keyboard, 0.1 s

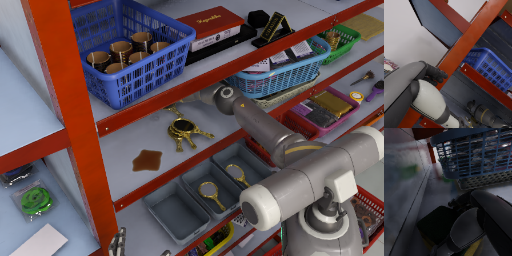R -53 848 1230, -8 58 81, 98 -12 18, 81, tips 13 -11 103, 18 89 104, 3 90 105, -11 90 102, -24 88 86. L -85 665 377, 33 1 95, 91 27 -32, 81, tips 13 10 103, 18 -89 104, 3 -89 105, -11 -90 102, -24 -88 86. Camera 1976, 1 68 73, 100 -2 0

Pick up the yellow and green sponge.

R> x1 thumb 0 3 0 index 0 -3 0 middle 0 -3 0 ring 0 -3 0 little 0 -3 1
